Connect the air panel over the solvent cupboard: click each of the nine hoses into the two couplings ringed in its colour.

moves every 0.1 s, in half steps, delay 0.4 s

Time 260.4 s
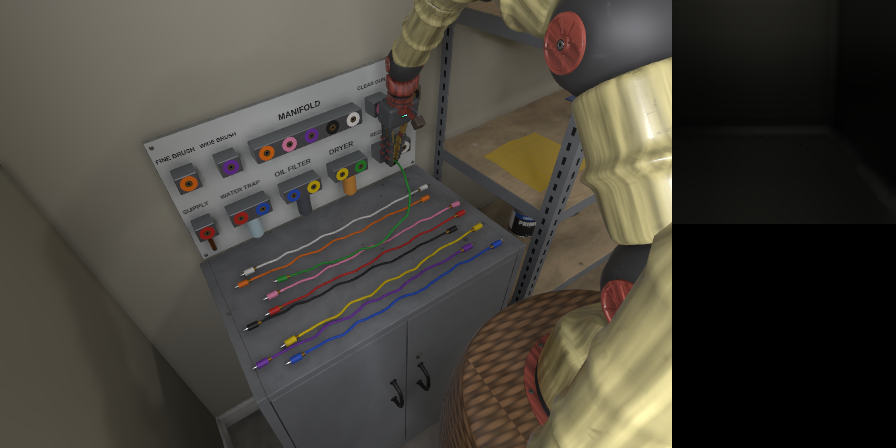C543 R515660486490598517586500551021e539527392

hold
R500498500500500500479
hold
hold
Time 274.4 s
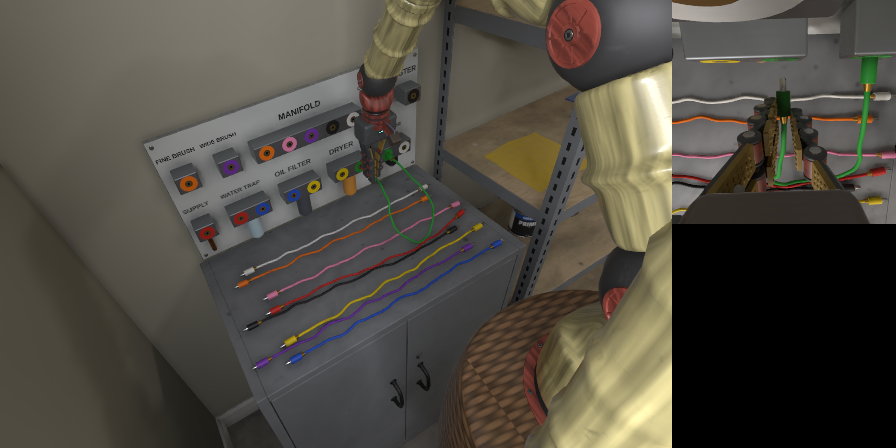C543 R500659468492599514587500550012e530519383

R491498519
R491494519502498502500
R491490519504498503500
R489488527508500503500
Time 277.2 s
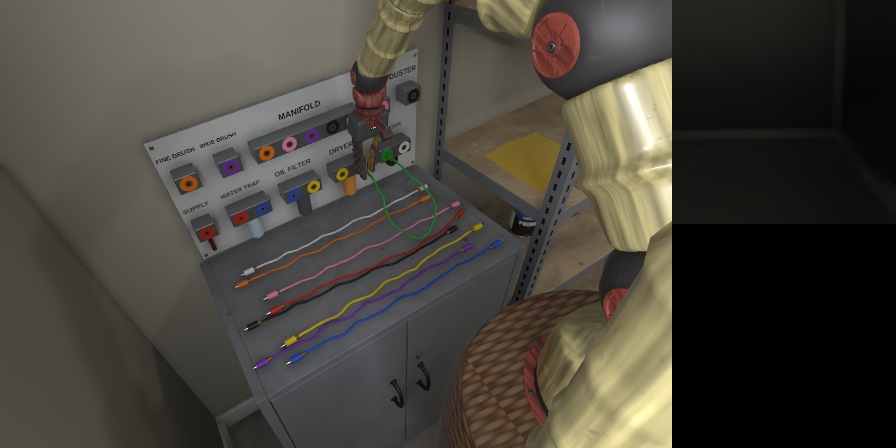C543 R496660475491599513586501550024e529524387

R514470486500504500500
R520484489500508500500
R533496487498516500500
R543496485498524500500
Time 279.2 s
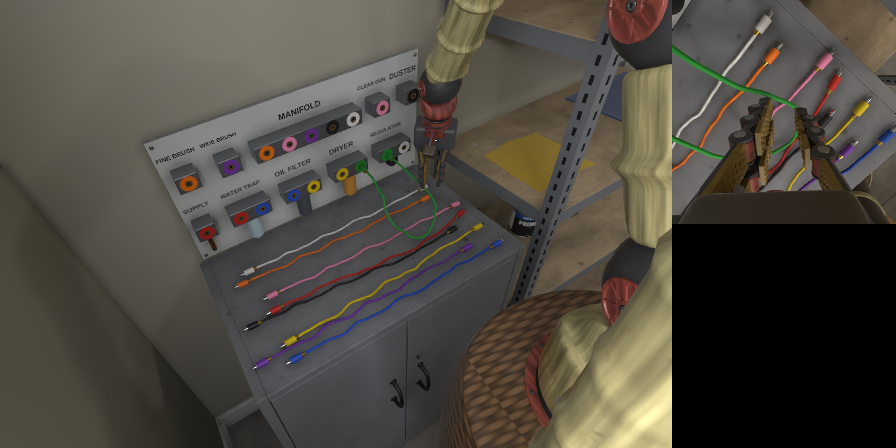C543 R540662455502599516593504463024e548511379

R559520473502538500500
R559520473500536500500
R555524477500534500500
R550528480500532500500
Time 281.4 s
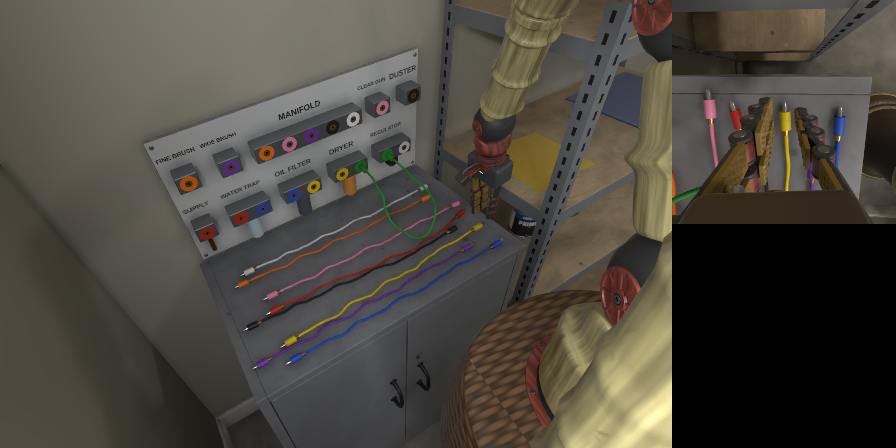C543 R570679444510599513552506415023e562520382

R469532481498498498500
R465538480
R472540483
R485534491
R495526495
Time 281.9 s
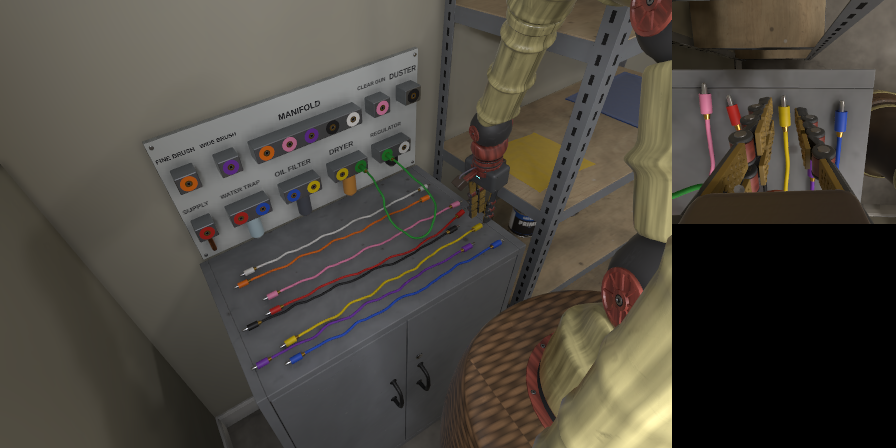C543 R567683442511599513552505415024e559523382

R498514498
R501508496500500500477
hold
hold
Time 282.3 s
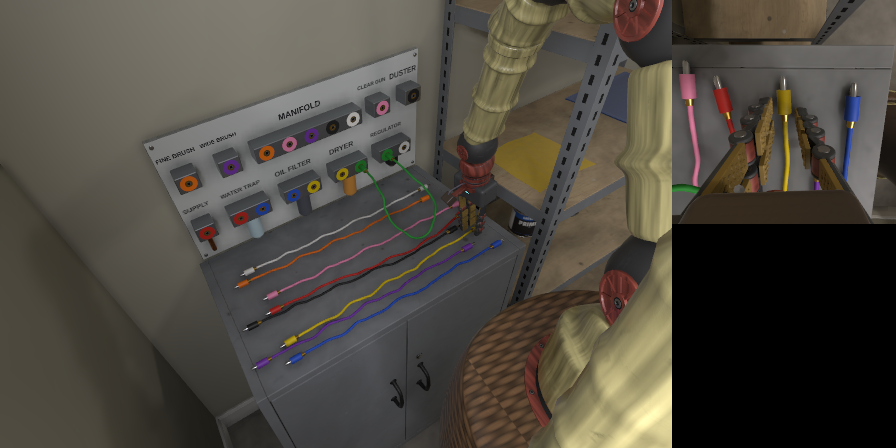C543 R563691441511599513553505415023e557529384

hold
hold
hold
hold
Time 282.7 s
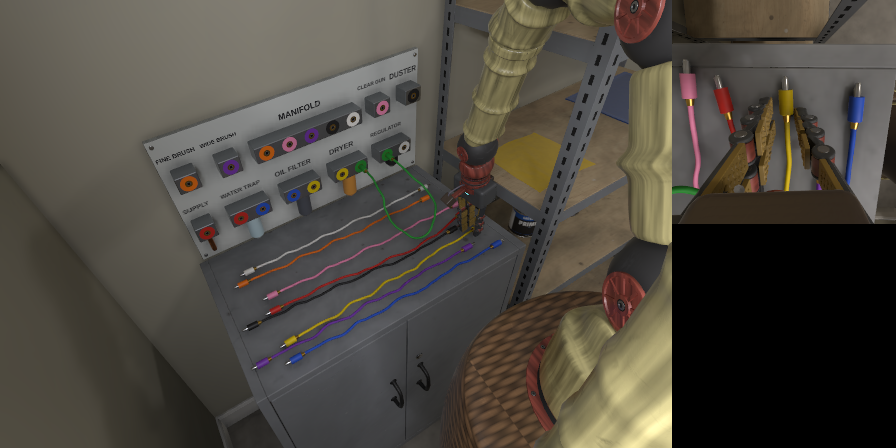C543 R563691441511599513553505415022e557529385

hold
hold
hold
hold
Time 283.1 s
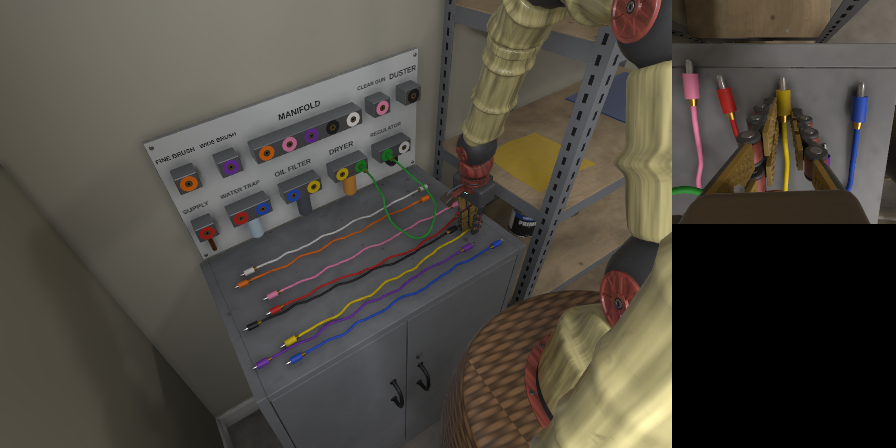C543 R562691442510599513553506415013e557529384

hold
R504504490
R504500488
R500488488498498498500
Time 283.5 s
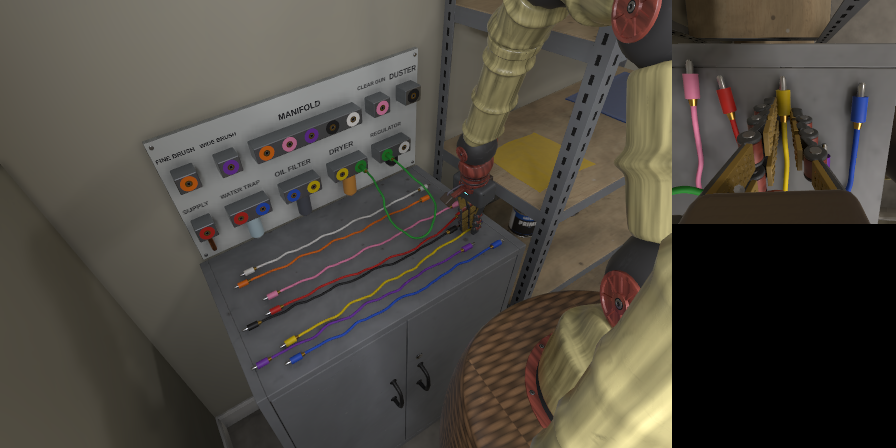C543 R562691442510599513553506415013e557529384

R494474489500496500500
R481452491500492500500
R470436487500488500500
R456424483500484500500
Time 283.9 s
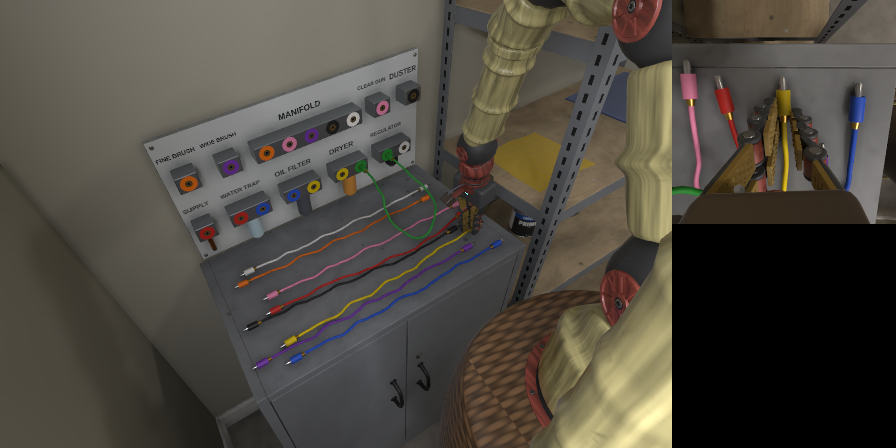C543 R563691441511599513553505415012e557529384

R447418477498480500500
R439414476498476498500
R433412475498474500500
R434412473498474500500
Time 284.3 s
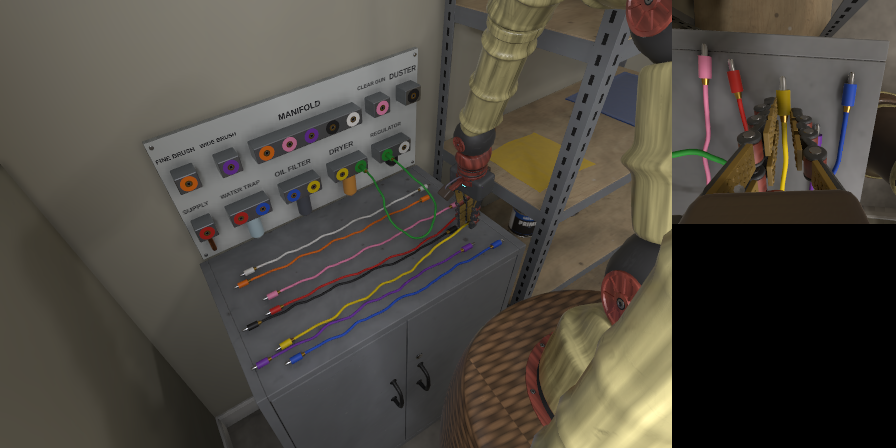C543 R557679438510598514560506420012e553518378

R434412473498474500500
R434412473498474500500
R433412475498474500500
R435412475498474500500
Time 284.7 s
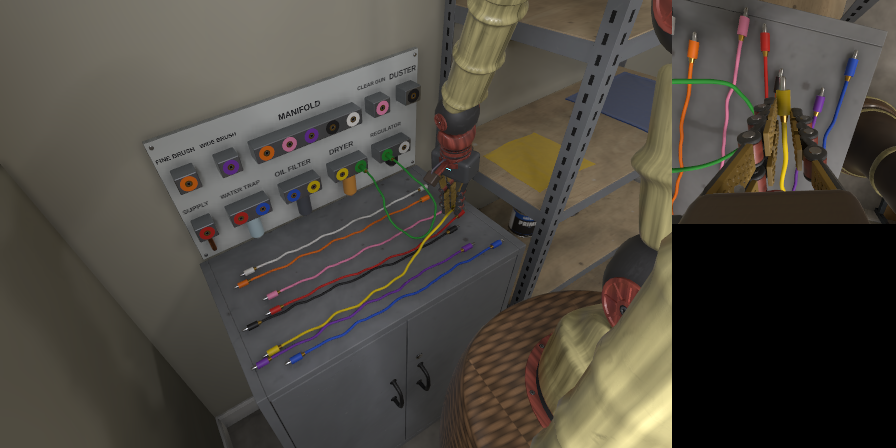C543 R543661433508598516573504432012e547504367

R435414475498474500500
R437420477498474502500
R440432484498472502500
R446454497498470500500
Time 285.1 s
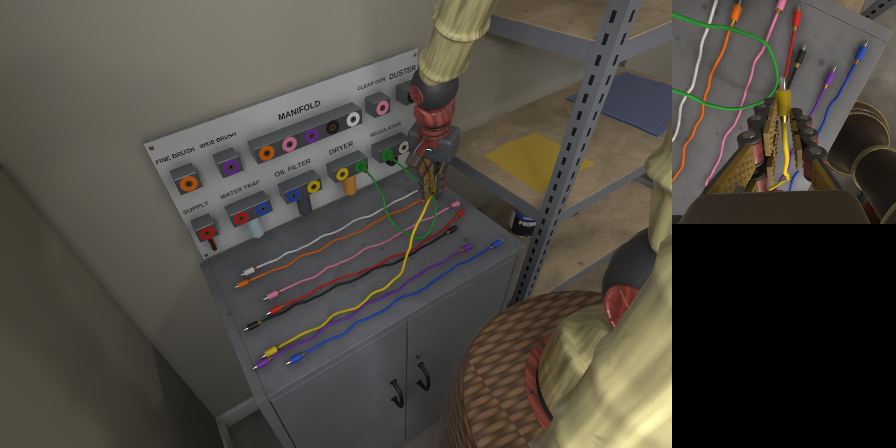C543 R529643428507598517585503447012e542492355

R450478510498468500500
R456506523498466500500
R462526534498464500500
R467540539500462500500
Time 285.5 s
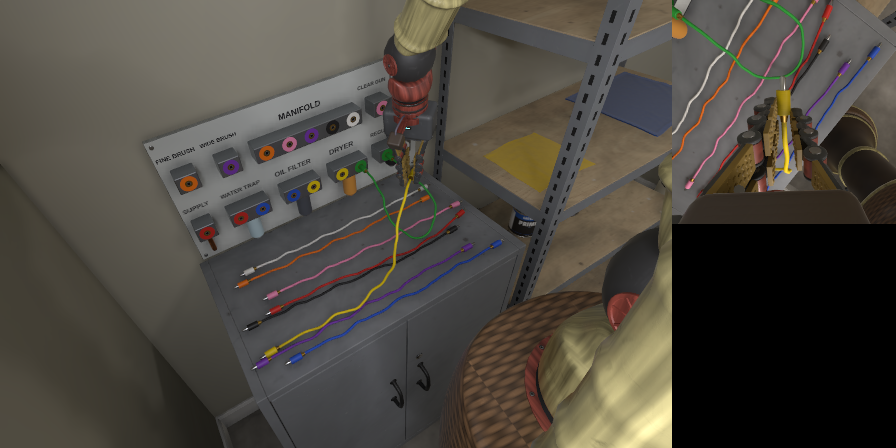C543 R516630425504598518594503466012e540485346

R467544541502462500500
R467546541502462500500
R467546541502462500500
R468546543502462500500
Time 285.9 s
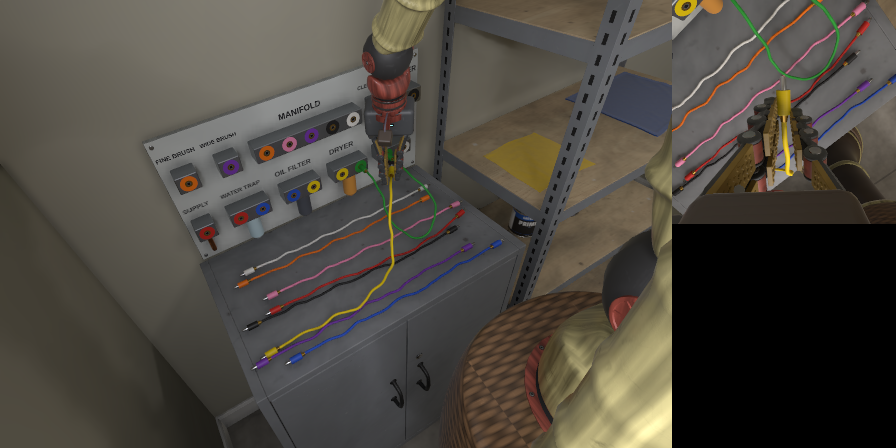C543 R507635432500599516600501491012e535490354

R468548543502462500500
R468548543502462502500
R468544543502466502500
R470536548502472500500
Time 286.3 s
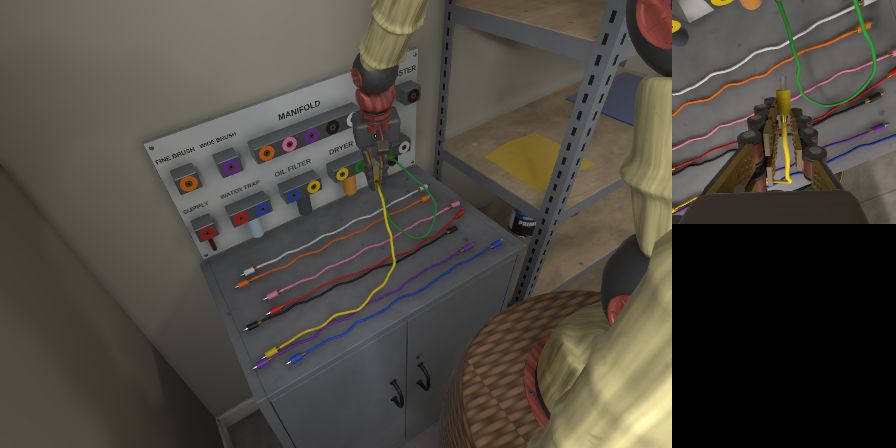C543 R499645441497599516598500519012e530499364

R470530548502478500500
R475522542502484500500
R480514533502490500500
R486504524
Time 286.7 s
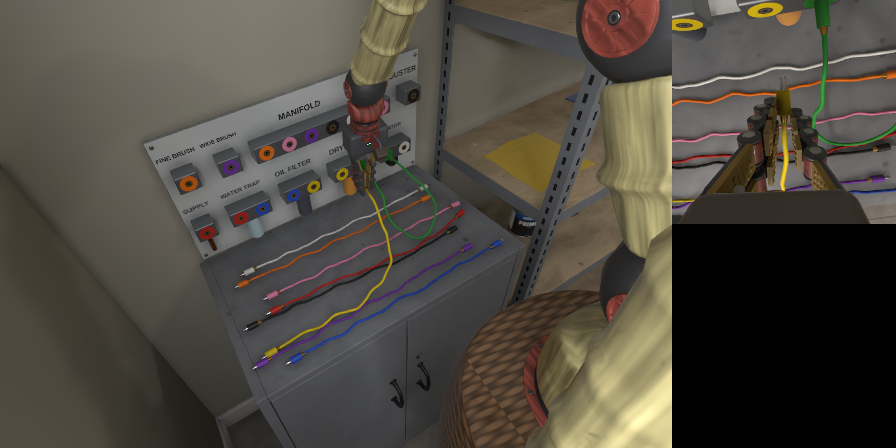C543 R492655451493599515591500542012e526510374

R493500515
hold
hold
hold
